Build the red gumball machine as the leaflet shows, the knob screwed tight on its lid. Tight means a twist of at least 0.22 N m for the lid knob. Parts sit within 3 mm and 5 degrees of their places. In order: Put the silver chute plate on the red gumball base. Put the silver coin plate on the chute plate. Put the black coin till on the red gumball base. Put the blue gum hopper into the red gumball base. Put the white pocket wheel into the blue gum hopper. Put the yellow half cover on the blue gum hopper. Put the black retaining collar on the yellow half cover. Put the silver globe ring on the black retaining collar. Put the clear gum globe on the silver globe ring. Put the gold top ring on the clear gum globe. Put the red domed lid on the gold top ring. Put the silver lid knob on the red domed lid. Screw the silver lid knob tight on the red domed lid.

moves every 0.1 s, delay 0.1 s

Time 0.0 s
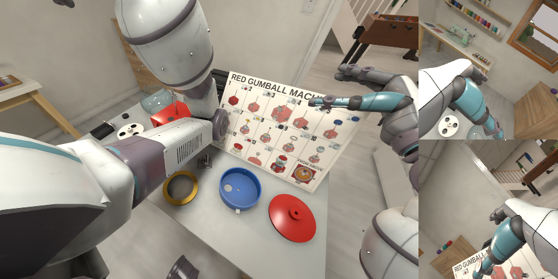C548 R576544336437516576573478565119t521486652i530630654m506630655e588637211 L435504370492548587600500510119t521513652i530370654m506370654e500585348 E540548

hold
R500497500 L500498500e504497498
R500492500e499493501 L499493499e511490493
R500485499e498486501 L499486499e516483489
R500479498e498481501 L499479498e516477488
R500474499e500477503 L500474499e515472490
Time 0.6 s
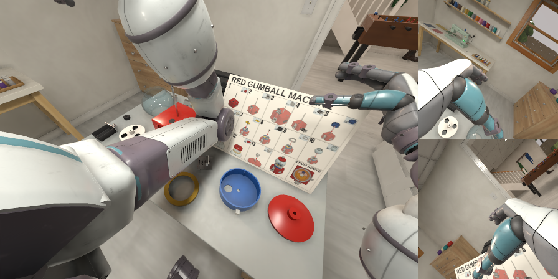C548 R577543337437516576573478565119t521486652i530630654m506630655e588636213 L436504370492548587600500510119t521513652i530370654m506370654e507583346 E540548

R499473500e500476504 L500473500501500500500e513471491
R500477501e499478501 L500477500e510476491
R500480500e498479499 L500480500e507479491
R500479500e499479499 L500479500e507478492
R500478500e499479500 L500479500e507477492
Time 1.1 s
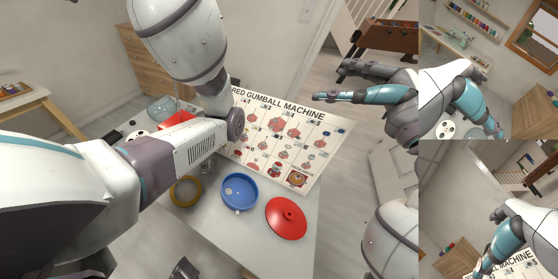C548 R578542339437516576573478565119t521486652i530630654m506630655e590636216 L438502373492548587600500509119t521513652i530370654m506370654e514580343 E540548

R500479500e499479499 L501480500e507478492
R500479500e499479499 L501479501e507478492
R500479500e499479499 L500479501e507477492
R500480500e498480499 L500480500e507478492
R500481500e498480499 L500480500e507478491
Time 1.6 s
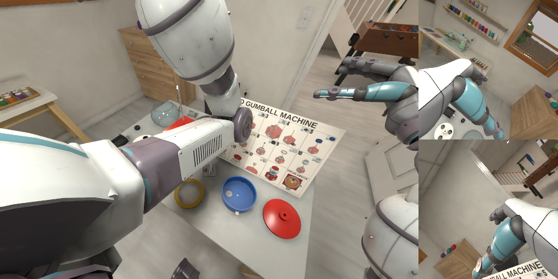C548 R580542341437516576573478565119t521486652i530630654m506630655e591636219 L439502375492548587600500509119t521513652i530370654m506370654e520579341 E540548

R500482501e497481497 L501482500e508479489
R501487501e495482494 L501487501e507485486
Re495489493 L501493501e507492487
L501499501499500500500e506497492
Le503499498
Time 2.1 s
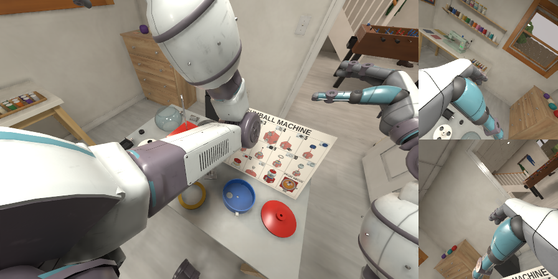C548 R582546343437516576573478565119t521486652i530630654m506630655e591637218 L441506377492548587600500509119t521513652i530370654m506370654e525582337 E540548

hold
hold
hold
B499501500
B496505499
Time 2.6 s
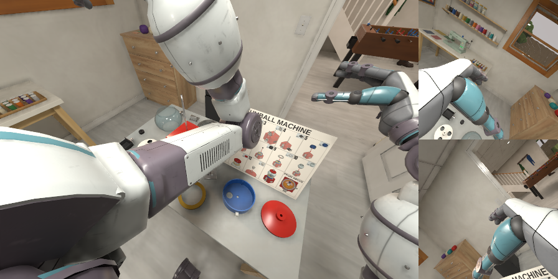C548 R582545343437516576573478565119t521486652i530630654m506630655e591637218 L441506377492549587600500509119t521513652i530370654m506370654e525581337 E540548

B492510498
B488515497
B484520496
B480524496
B477528495
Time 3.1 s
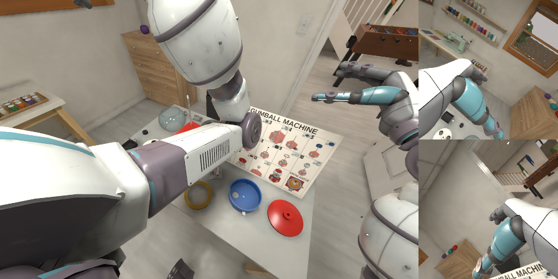C548 R582545343437516576573478565119t521486652i530630654m506630655e591637218 L441506377492549587600500510119t521514652i530370654m506370654e525581337 E540548

B475531494
B473534493
B471536493
R499500500 B470537493
B470537493
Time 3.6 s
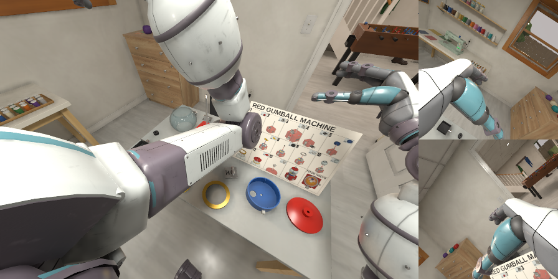C548 R582545343437516576573478565119t521486652i530630654m506630655e594637218 L441506377492549587600500510119t521514652i530370654m506370654e528581337 E540548

B471537494
B472536494
B473534494
B475531494
B477528494
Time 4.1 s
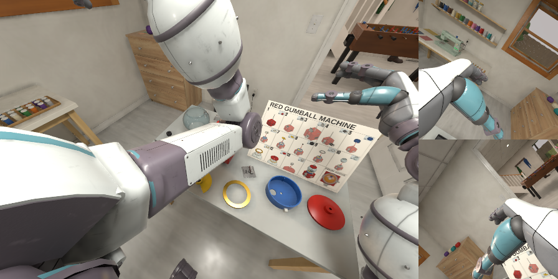C548 R582545343437516576573478565119t521486652i530630654m506630655e591637218 L441506377492549587600500509119t521514652i530370654m506370654e526581337 E540548

B480524495
B484520496
B488516497
B491511498
hold
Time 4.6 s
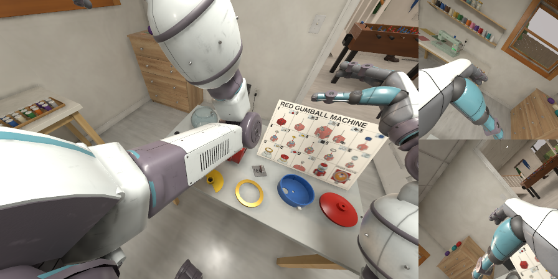C548 R582545343437516576573478565119t521486652i530630654m506630655e592637218 L441506377492549587600500509119t521514652i530370654m506370654e526581337 E540548

B499502500
B499503499
B498506498
B498510497
B497513496
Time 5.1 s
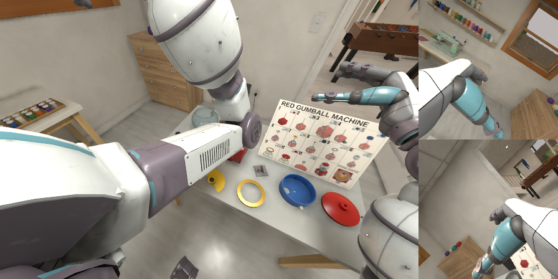C548 R582545343437516576573478565119t521486652i530630654m506630655e591637218 L441505377492549587600500510119t521514652i530370654m506370654e525581337 E540548

B496516494
B495519493
B495522493
B495524492
B494527491
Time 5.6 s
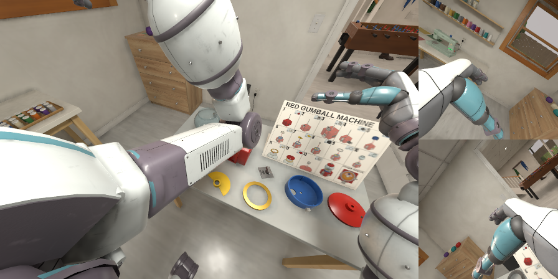C548 R582545343437516576573478565119t521486652i530630654m506630655e592637218 L441505377492549587600500510119t521514652i530370654m506370654e526581337 E540548

B493529490
B493531489
B493533489
B492535488
B491536488
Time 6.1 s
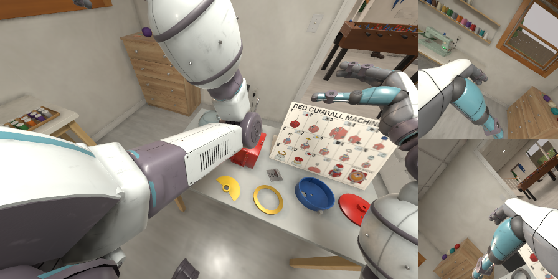C548 R582545343437516576573478565119t521486652i530630654m506630655e591637218 L441505377492549587600500510119t521514652i530370654m506370654e525581337 E540548

B491537487
B492538487
B492539487
B491540487
B491540486
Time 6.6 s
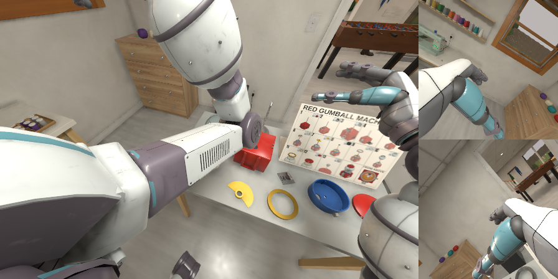C548 R582545343437516576573478565119t521486652i530630654m506630655e591637218 L441505377492549587600500510119t521514652i530370654m506370654e525581337 E540548

B491540486
B491539487
B491539487
B491538487
B491537487
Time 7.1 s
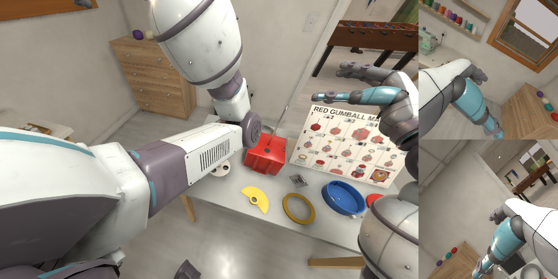C548 R582545343437516576573478565119t521486652i530630654m506630655e591637218 L441506377492549587600500509119t521514652i530370654m506370654e525581337 E540548

B492536488
B492534489
B493532489
B493530489
B494528490
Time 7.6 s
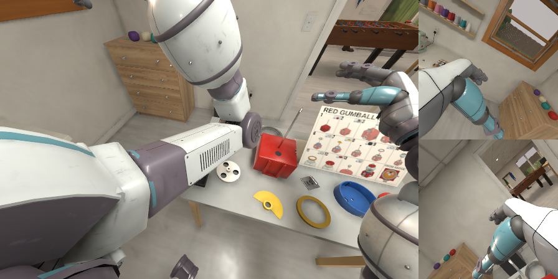C548 R582545343437516576573478565119t521486652i530630654m506630655e591637218 L441506377492549587600500509119t521514652i530370654m506370654e525581337 E540548

B494526492
B494524493
B495521493
B496518493
B497515495
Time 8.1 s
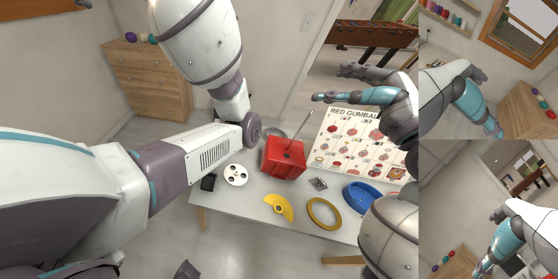C548 R582545343437516576573478565119t521486652i530630654m506630655e592637218 L441506377492549587600500509119t521514652i530370654m506370654e526581337 E540548

B497511496
B498508497
B499506498
hold
hold
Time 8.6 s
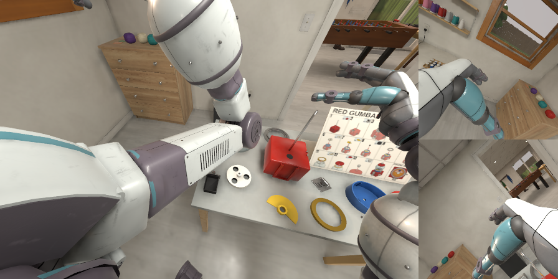C548 R582545343437516576573478565119t521486652i530630654m506630655e591637218 L441506377492549587600500509119t521514652i530370654m506370654e525581337 E540548

hold
hold
hold
hold
hold
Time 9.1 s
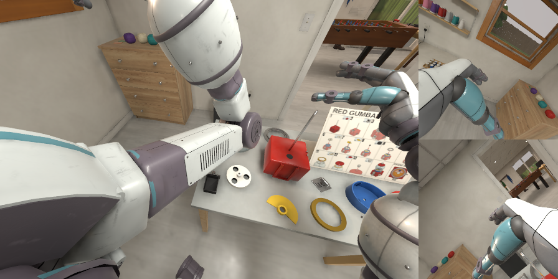C548 R582545343437516576573478565119t521486652i530630654m506630655e591637218 L441505377492549587600500509119t521514652i530370654m506370654e525581337 E540548

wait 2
E493499
E471495
E439489
E407484
E387480
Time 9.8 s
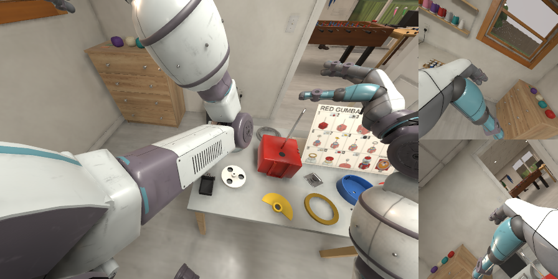C547 R565546354426516566562478575119t521486652i530630654m506630655e593638231 L421506366479549585597500524119t521514652i530370654m506370654e510581339 E531547

E385480
E402483
E435489
hold
hold
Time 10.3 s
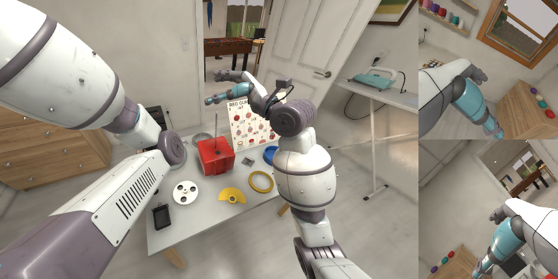C542 R498547370404516521517478596119t521486652i530630654m506630655e582639276 L366507310440549564573500569119t521514652i530370654m506370654e457583330 E502542

hold
hold
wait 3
Li499500500m500504500
Li497500500m500529496
Li494500499m501562475
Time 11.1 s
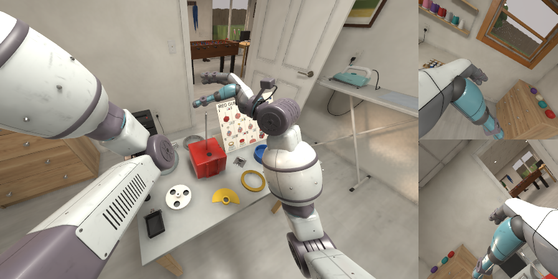C542 R494547369403516519515478596119t521486652i530630654m506630655e581639279 L364507306438549562571500571119t521514652i529370654m506372654e454583329 E500541

Li493500499m502565452
Lm502543447
Lm502517466
Lm501505488
Lm501502493
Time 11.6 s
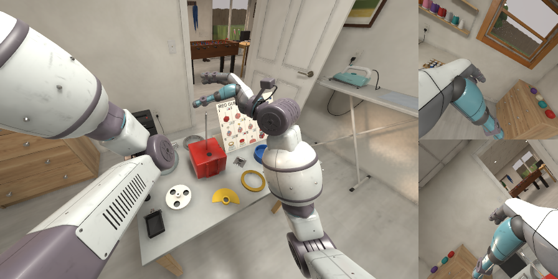C542 R494547369403516519515478596119t521486652i530630654m506630655e581639279 L364507306438549562571500571086t521514652i522371653m508444599e454583329 E500541

Lm500501495
hold
hold
hold
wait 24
L508500508500499505500t500499500i499505501e491522492
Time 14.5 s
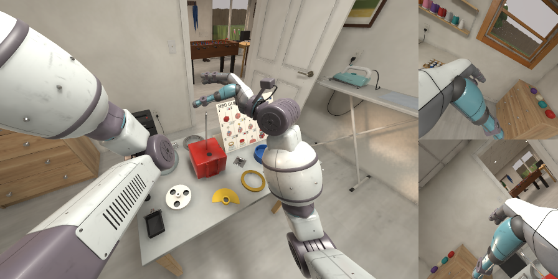C541 R494547369403516519515478596119t521486652i530630654m506630655e581639279 L364507306438548562571500571085t521514652i522371653m508446593e454583329 E500541

L517499517499497510500t500496501i499511502e480543482
L526495522499496514500t500493501i500514502e468550476
L532489522499496517500t500491501i500513501e471543476
L535484520499497518500t500489500i500512500e483534480
L536480516499497519500t500489500i500511500e475523484
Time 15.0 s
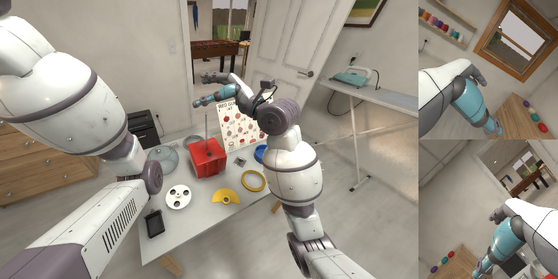C542 R494547369403516519515478596119t521486652i530630654m506630655e581639278 L378502316424532556563519575066t522504653i521388655m508446593e443605318 E500541

L536477513500498519500t500489500i500511500e463516486
L534478512500499519500t500489500i500511500e464511488
L533477510499500520500t500489500i500505500e467505491
L534477510499501520500t500489500i500505500e472504493
L534476509500501520500t500498500i500503500e478501494
